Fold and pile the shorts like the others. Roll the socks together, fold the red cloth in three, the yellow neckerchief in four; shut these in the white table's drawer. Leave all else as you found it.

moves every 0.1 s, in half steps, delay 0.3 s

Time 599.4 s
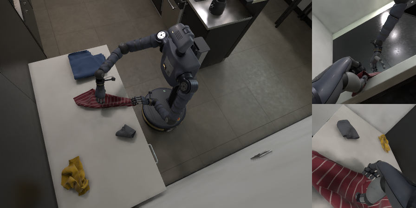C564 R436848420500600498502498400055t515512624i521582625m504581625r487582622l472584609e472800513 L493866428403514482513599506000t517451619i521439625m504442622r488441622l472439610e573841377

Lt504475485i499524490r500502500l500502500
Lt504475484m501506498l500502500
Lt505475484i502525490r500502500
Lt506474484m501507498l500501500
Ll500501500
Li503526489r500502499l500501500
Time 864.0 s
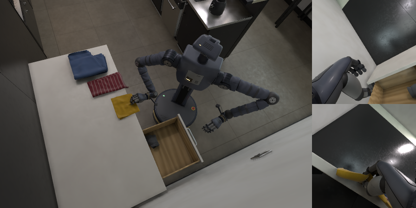C564 R494864419417537458467407483000t512551618i519559625m502559624r487556622l472556609e507831505 L634825357431561462548579539045t515483624i521423625m504423625r487423622l473421609e737763395

Ri498476489
hold
Rr501497499
Rt507526483l500499500
hold
hold
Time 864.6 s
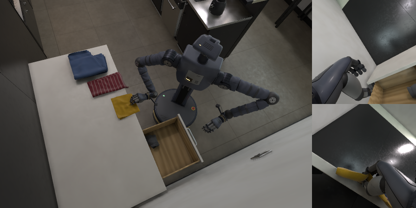C564 R494864419417537458467407483000t513551619i522559625m504560625r487555622l472555609e507831505 L634825357431561462548579539045t515483624i521423625m504423625r487423622l473421609e737763395

R497494500
R497484500
R496470498
R492460496
R487450493502500499500
R481442489502498496500
R477438483504494495500
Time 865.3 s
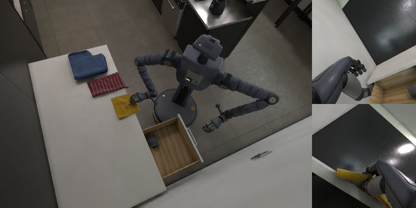C564 R493859419417537458467407483000t513551619i521559625m504560625r488552621l472554609e504828506 L634825357431561462548579539045t515483624i521423625m504423625r487423622l473421609e737763395

R474440477504492492500
R474442472505492491500
R475444471507492490500
R481444472504490489500
R488444471504488489500m501486494
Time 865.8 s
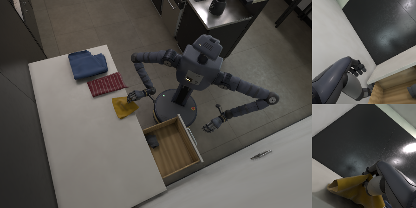C564 R488845415421543455463410479000t513551619i521559625m504560625r488552621l472554609e498819507 L634825357431561462548579539045t515483624i521423625m504423625r487423622l473421609e737763395

R495442471505486491500
R498438468505484491500
R500436464505482494500
R504438462505480494500
R507442460505478494500
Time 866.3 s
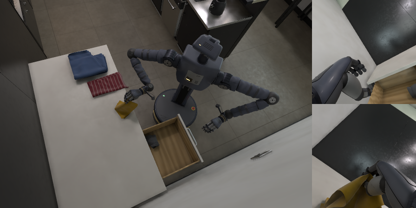C564 R484829405432554449457416468000t512551619i521559625m503559626r488552621l472554609e489803506 L634825357431561462548579539045t515483624i521423625m504423625r487423622l473421609e737763395

R510448457506476495500
R511460456506478495500
R514470456506478495500i498476489
R519480455504480495500
R521486456504480495500e498516484
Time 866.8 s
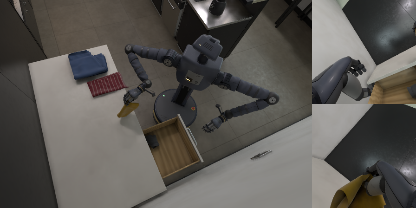C564 R486815395445559441460420456000t512551619i521559625m503560626r488552621l472554609e486792505 L634825357431561462548579539045t515483624i521423625m504423625r487423622l473421609e737763395

R527490454505480496500e497522477
R532490453503480498500t507527483
R537492454503480498500
R540494454503480498500
R543492451504478499500m501485493r500499500l500499500
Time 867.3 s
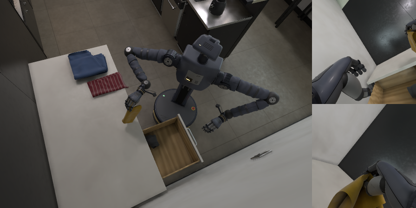C564 R493811383459565436466424445000t513551619i524557625m504560626r488552621l472554609e485795501 L634825357431561462548579539045t515483624i521423625m504423625r487423622l473421609e737763395

R545492450504478499500i495476489
R548494451503480498500
R551496451503480498500
R549496452504480499500t508527483
R549496452503480500500
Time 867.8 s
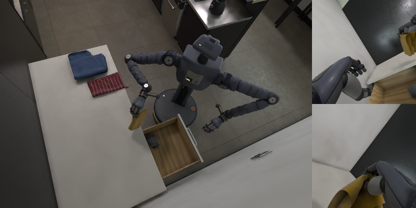C564 R505810370473568432475426437000t512551619i524557625m503560626r488552621l472554609e486805491 L634825357431561462548579539045t515483624i521423625m504423625r487423622l473421609e737763395

R547498453502482499500
R547498453503482498500r500499500e504508449
R546498455503482498500e504500449
R544498456503480500500
R545500457503480500500
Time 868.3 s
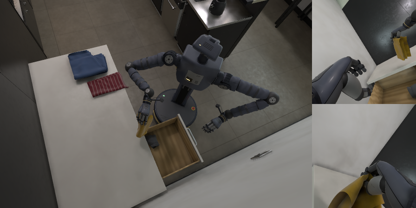C564 R518809357486570430486429431000t512552619i524557626m503560626r488552621l472553609e488812476 L634825357431561462548579539045t515483624i521423625m504423625r487423622l473421609e737763395

R547502456504480499500
R549502455504480499500
R550502457506480501500
R550504457506480501500
R550504457506480501500
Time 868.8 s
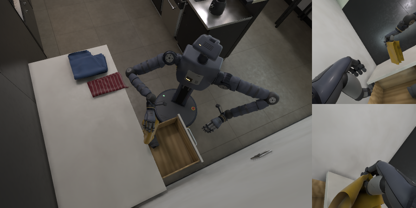C564 R531809344498573431499431427000t512552619i524557625m503560626r488551622l472553609e489812462 L634825357431561462548579539045t515483624i521423625m504423625r487423622l473421609e737763395

R550506457506482501500
R550506457506482501500
R548508458506482501500
R545508457506482501500e515472448
R545508457506484501500
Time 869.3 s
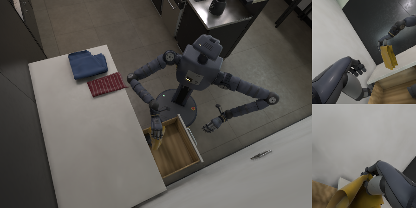C564 R545811333509577436512436424000t512552619i524557625m503560627r488551622l472553609e493809448 L634825357431561462548579539045t515483624i521423625m504423625r487423622l473421609e737763395

R543508457506486501500
R540510457506488501500
R535512458503490500500
R534516459503490500500
R531520458504490502500
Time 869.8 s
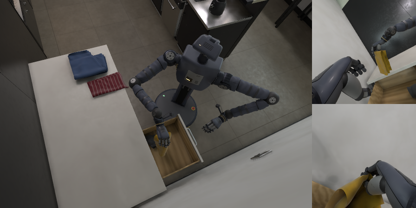C564 R557814321518580443525440424000t512552619i524556625m503560627r488551622l472553609e498803434 L634825357431561462548579539045t515483624i521423625m504423625r487423622l473421609e737763395

R530526457504492502500
R528536458503494500500
R527542459503494500500
R525546460501494502500
R522542466501496502500m502484492
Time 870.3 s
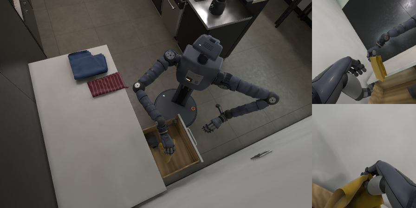C564 R566820310522582448532443424000t512552619i524556625m503560627r488551622l472553609e506799423 L634825357431561462548579539045t515483624i521423625m504423625r487423622l473421609e737763395

R516538472503498500500
R511528479501498502500e524488479
R508518484
R504508492
hold
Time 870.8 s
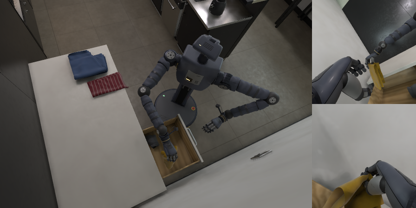C564 R572832300523584451536445424000t512552619i524556625m503560627r488551622l472553609e516797413 L634825357431561462548579539045t515483624i521423625m504423625r487423622l473421609e737763395

hold
hold
hold
hold
hold
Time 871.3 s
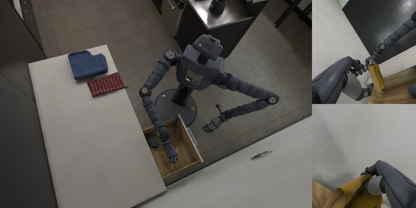C564 R573833299523584450536445424000t512552619i524556625m503560627r488551622l472553609e518797412 L634825357431561462548579539045t515483624i521423625m504423625r487423622l473421609e737763395

hold
hold
hold
hold
hold
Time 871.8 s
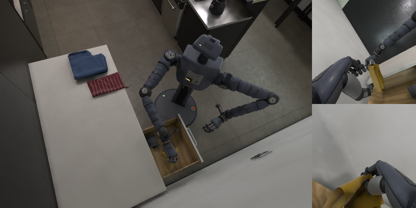C564 R573833299523584450536445424000t512552619i524556625m503560627r488551622l472553609e518797412 L634825357431561462548579539045t515483624i521423625m504423625r487423622l473421609e737763395

R498498501503500500500
R496498501507502502500
R496498501511502504500
R495498504512500506500
R492498503515502506500
R491498502518502507500
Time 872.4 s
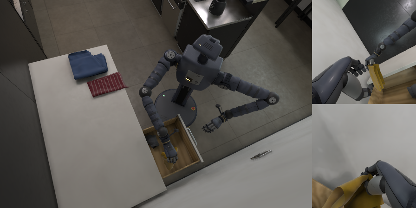C564 R572833299522585452536447423000t512552619i524556625m503560627r488551622l472553609e518796412 L634825357431561462548579539045t515483624i521423625m504423625r487423622l473421609e737763395

R491498502519502508500
R492496503519502508500
R492498503519502508500
R491498502519502508500
R491498502519502508500
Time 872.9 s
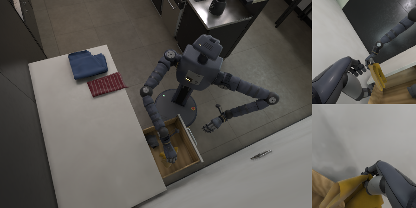C564 R570833301516593466538463415000t512552619i524556625m503560627r488551622l472553609e520789409 L634825357431561462548579539045t515483624i521423625m504423625r487423622l473421609e737763395

R491498502519502508500
R491498505519502508500
R491498505517504509500
R491498502517504509500
R491500502519502508500
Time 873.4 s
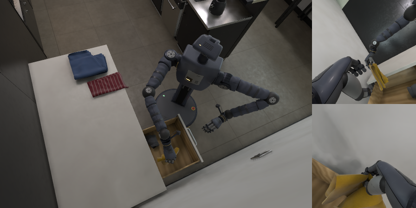C564 R568833302509598481538479410000t512552619i524556625m503560627r488551622l472553609e524785406 L634825357431561462548579539045t515483624i521423625m504423625r487423622l473421609e737763395

R493500500518502507500
R493498500513502507500
R496498501509500505500
R497498502507500502500
hold
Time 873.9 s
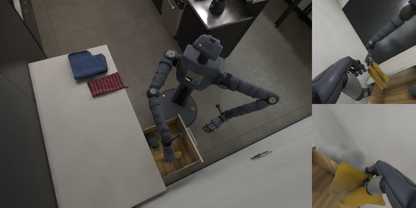C564 R565833303501600498537497407000t512552619i524556625m503560627r488551622l472553609e531782402 L634825357431561462548579539045t515483624i521423625m504423625r487423622l473421609e737763395

hold
hold
hold
R498500501
R494500502501502502500 B501500502
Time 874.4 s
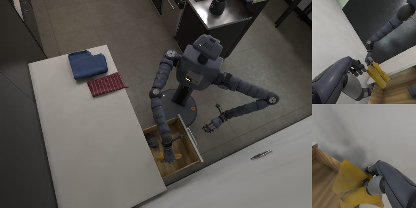C564 R564832303499600503536503407000t512552619i524556625m503560627r488551622l472553609e535781400 L634825357431561462548579539045t515483624i521423625m504423625r487423622l473421609e737763395

R492500503 L503500500500498500500 B501500504
R494500505 L506500501 B501500507
R490500507500502500500 L510500503500498500500 B502500510
R487500510 L510500503500498500500 B503500513
R481500511500504500500 L510500503500498500500 B503500514
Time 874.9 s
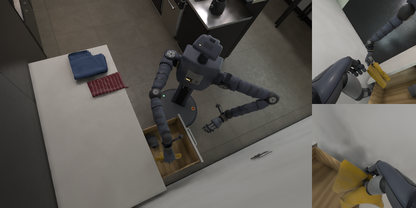C564 R564832303499600504536504407000t512552619i524556625m503560627r488551622l472553609e535780400 L635825357431561461548578539045t515483624i521423625m504423625r487423622l473421609e738763395

R472500515500506500500 L507500500500498500500 B503500515
R467498519500506500500e458492520 L506500501500498500500 B503500518
R466498521500506500500e458492519 L507500503500498500500 B503500520
R464498522500506500500e457494519 L508498504500498500500 B504500522
R459500522500508500500e455494522 L507498503 B504500523
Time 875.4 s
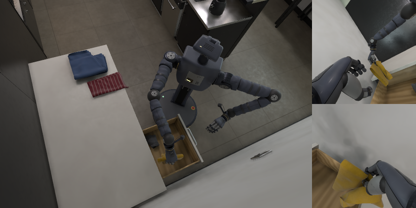C564 R568833302498600503538504408000t512552619i524556625m503560627r488551622l472553609e530780396 L643826357435561456545579543045t515483624i521423625m504423625r487423622l473421609e741760401

R454500521500508500500e454494524 L504500500 B504500522
R450502525502508499500e451494527 B504500522
R450500526502508499500 L501500502500498500500 B504500523
R452500524500508500500 B504500523
R451498523500508500500 B503500523
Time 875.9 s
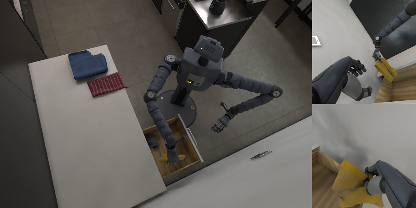C564 R570833301498600503539504408000t512552619i524556625m503560627r488551622l472553609e525779393 L652825358438561450541579546045t515483624i521423625m504423625r487423622l473421609e744758407

R452498524500510500500 B503500522
R451498524500510500500 L497500499 B503500520
R455500521502508499500 L496500500500502500500 B503500518
R455502518502508499500 L495500498 B503500516
R460500518500506500500e468492521 L494500496500502500500 B502500514
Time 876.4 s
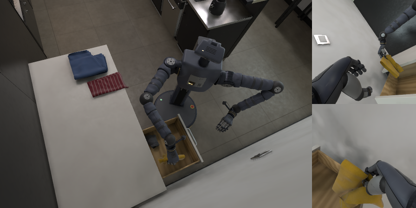C564 R571833301498600503540503408000t512552619i524556625m503560627r488551622l472553609e518778389 L661825359443561445536579550045t515483624i521423625m504423625r487423622l473421609e748758416

R466498517500506500500 L492498497 B502500512
R469498515500506500500 L493498499500502500500 B501500509
R477500512 L493498499500502500500 B501500507
R479500506500504500500 L491500495500502500500
R485500506 L490500495500502500500
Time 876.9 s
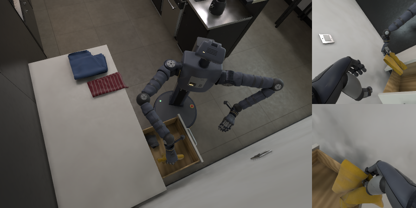C564 R568832302499600503538503408000t512552619i524556625m503560627r488551622l472553609e513776388 L666826359446561443534578552045t515483624i521423625m504423625r487423622l473421609e751760422

R487500505 L492500497500502500500
R491500504500502500500 L496500500500502500500
L497500499
R498500501
hold
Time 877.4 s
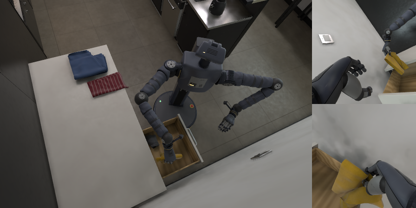C564 R565832303499600503537503407000t512552619i524556625m503560627r488551622l472553609e510777389 L664825359445561443535578551045t515483624i521423625m504423625r487423622l473421609e752762424

R498498501 L498500501
hold
hold
R500500500
hold
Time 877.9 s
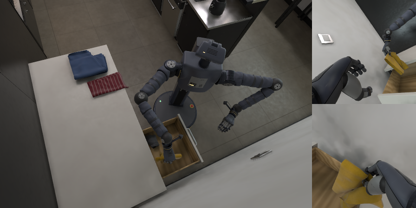C564 R564833303499600503536503407000t512552619i524556625m503560627r488551622l472553609e510777389 L664825358445561443535578551045t515483624i521423625m504423625r487423622l473421609e753763424

hold
hold
hold
hold
R498500507500498500500
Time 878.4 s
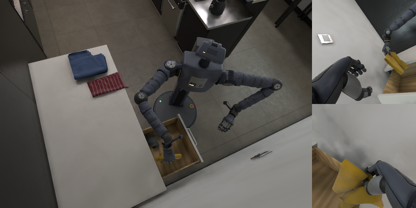C564 R564832303499600503536503407000t512552619i524556625m503560627r488551622l472553609e510777389 L664825359445561443535578551045t515483624i521423625m504423625r487423622l473421609e753763424

R499498513
R496498519500496500500
R495500526500492500500
R493500533500490500500
R491500538500490500500
R492500540500490500500
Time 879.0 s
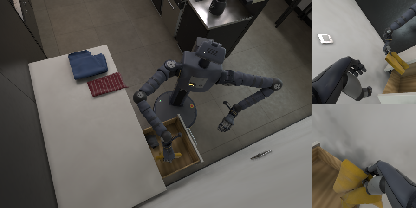C564 R564832307499600503539503408000t512552619i524556625m503560627r488551622l472553609e507777392 L664825359445561443535578551045t515483624i521423625m504423625r487423622l473421609e753763424

R492500540502490499500
R492500535502490499500
R494500530500492500500
R496500523500494500500
R497500514
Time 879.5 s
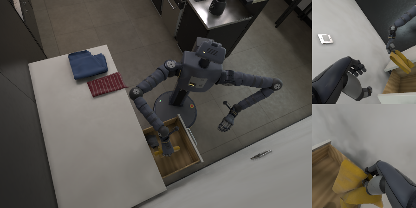C564 R562832316499600503547503412000t512552619i524556625m503560627r488551622l472553609e501777397 L664825359445561443535579551045t515483624i521423625m504423625r487423622l473421609e753763424

R498500507
R501500502500498500500
hold
hold
hold
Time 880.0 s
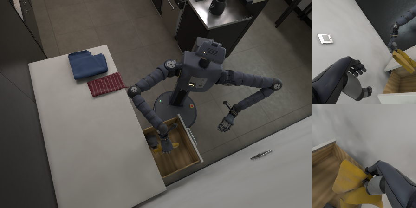C564 R561833321498600503551503414000t512552619i524556625m503560627r488551622l472553609e498777401 L664825359445561443535578551045t515483624i521423625m504423625r487423622l473421609e753763424

hold
R500504500 L500504500
R500514500e500506500 L500514500e500514500
R500526500e500520500 L500528500e500526500
R500538500e500538500 L500540500e500538500
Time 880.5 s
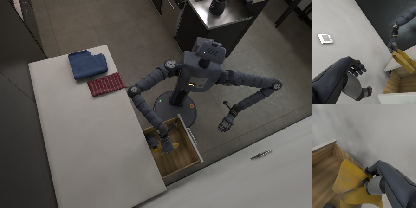C564 R561833320498600503551503414000t512552619i524556625m503560627r488551622l472553609e498778401 L664825359445561443535579551045t515483624i521423625m504423625r487423622l473421609e753763424

R500550500e500548500 L500548500e501550502
R498556501e500552500 L500554500e503558501
R500546500e500544500 L500546500e503550501
R500532500e500532500 L500534500e500536500
R501530502e500530500 L500530500e500530500
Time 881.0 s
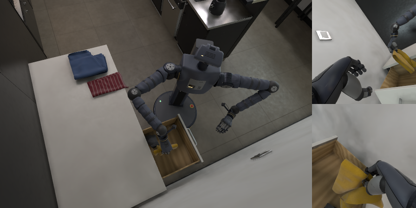C564 R561843320498600503551503414000t512552619i524556625m503560627r488551622l472553609e498785401 L664835359445561443535579551045t515483624i521423625m504423625r487423622l473421609e753772424

R501532502e500532500 L501532502e497532499
R500536500e502536499 L500538500e500538500
R500536500e502536499 L500536500e497538499
R500538500e500540500 L500538500e500538500
R500538500e500540500 L498538501e500538500
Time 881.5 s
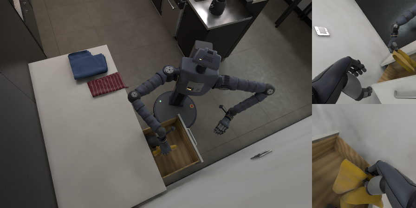C564 R561853321498600503551503414000t512552619i524556625m503560627r488551622l472553609e498795401 L664845359445561443535579551045t515483624i521423625m504423625r487423622l473421609e753783424

R498542501e500542500 L498542501e500542500
R500542500e500544500 L500542500e500540500
R500536500e500542500 L500536500e497532499
R500522500e500530500 L500522500e497518497
R500508500 L500508500
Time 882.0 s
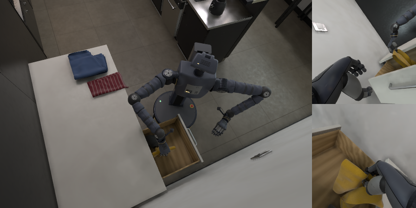C564 R561863321498600503551503414000t512552619i524556625m503560627r488551622l472553609e498805401 L664856358445561443535578551045t515483624i521423625m504423625r487423622l473421609e753794424

hold
hold
hold
L500502500
hold
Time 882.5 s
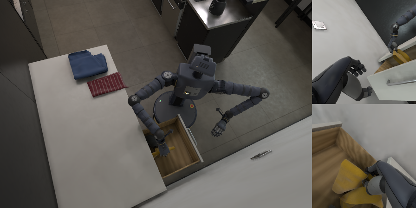C564 R561867321498600503551503414000t512552619i524556625m503560627r488551622l472553609e498811401 L664860358445561443535579551045t515483624i521423625m504423625r487423622l473421609e753798424

hold
hold
hold
hold
hold
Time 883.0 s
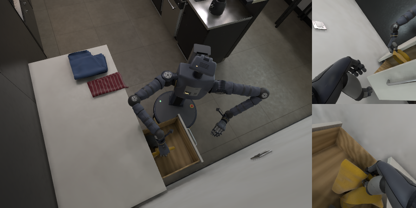C564 R561867320498600503551503414000t512552619i524556625m503560627r488551622l472553609e498811401 L664860358445561443535579551045t515483624i521423625m504423625r487423622l473421609e753798424

R501506497501500502500
R502512495503500501500
R503518492503500501500
R504522488503500501500
R506526483503500503500
R508530477503500503500
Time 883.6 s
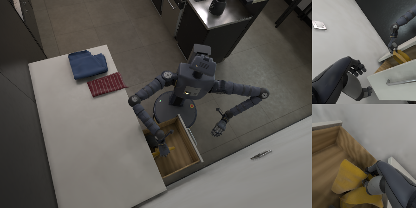C564 R561869320498600504551504414000t512552619i524556625m503560627r488551622l472553609e499812400 L664860358445561443535579551045t515483624i521423625m504423625r487423622l473421609e753798424

R509530473503502503500
R508528471503502501500
R507526469503502501500
R507526467503502501500
R507526467503502501500
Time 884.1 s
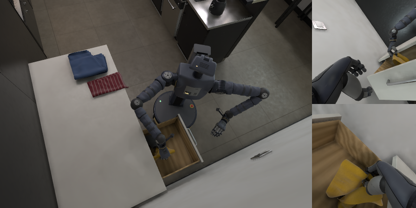C564 R563876315496600507550508414000t512552619i524556625m503560627r488551622l472553609e504815395 L664860358445561443535578551045t515483624i521423625m504423625r487423622l473421609e753798424

R507526467501502502500
R506526470501502502500
R506528470503502501500
R506528470503502503500
R506530472503502503500
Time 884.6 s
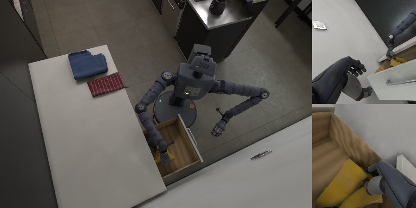C564 R565884306495599510549511413000t512552619i524556625m503560627r488551622l472553609e513820387 L664860358445561443535578551045t515483624i521423625m504423625r487423622l473421609e753798424

R507530474501504502500
R505532474
R506534476500504500500
R507534478
R507534480500502500500e535514486
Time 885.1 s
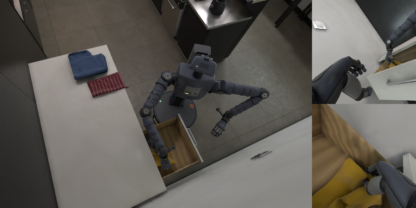C564 R566892298494599512546514412000t512552619i524556625m503560627r488551622l472553609e523825382 L664860358445561443535578551045t515483624i521423625m504423625r487423622l473421609e753798424

R505534481498504501500
R504530483
R504526488500502500500
R503520492500502500500
R502514495
